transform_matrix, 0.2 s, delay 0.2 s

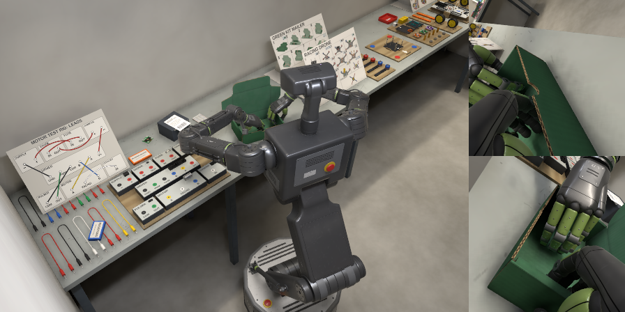R 497 -150 877, 0 8 -100, 5 100 8, 11, tips 15 35 122, 21 60 123, 5 62 123, -13 62 122, -27 63 109. L 481 -3 868, 25 -4 -97, 6 100 -2, 57, tips 13 -13 124, 20 -84 125, 4 -84 125, -13 -86 122, -26 -84 110. Base. Camera -917 671 2212, 67 -27 -69, -41 -91 -3
right matrix: -0.999 0.051 -0.003 0.497 0.050 0.996 0.077 -0.150 0.007 0.077 -0.997 0.877; gripper: 0.011; thumb: 0.015 0.035 0.122; index: 0.021 0.060 0.123; middle: 0.005 0.062 0.123; ring: -0.013 0.062 0.122; little: -0.027 0.063 0.109
left matrix: -0.967 0.059 0.247 0.481 0.052 0.998 -0.036 -0.003 -0.248 -0.022 -0.968 0.868; gripper: 0.057; thumb: 0.013 -0.013 0.124; index: 0.020 -0.084 0.125; middle: 0.004 -0.084 0.125; ring: -0.013 -0.086 0.122; little: -0.026 -0.084 0.110
base: 0.000 0.000 0.000

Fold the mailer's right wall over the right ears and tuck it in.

right matrix: -0.998 0.055 0.002 0.496 0.054 0.963 0.265 -0.148 0.013 0.265 -0.964 0.871; gripper: 0.000; thumb: 0.019 0.060 0.110; index: 0.020 0.048 0.119; middle: 0.004 0.059 0.121; ring: -0.013 0.061 0.121; little: -0.027 0.064 0.109
left matrix: -0.970 0.058 0.238 0.481 0.055 0.998 -0.020 0.001 -0.238 -0.007 -0.971 0.856; gripper: 0.059; thumb: 0.015 -0.010 0.124; index: 0.021 -0.084 0.125; middle: 0.004 -0.085 0.125; little: -0.027 -0.088 0.109
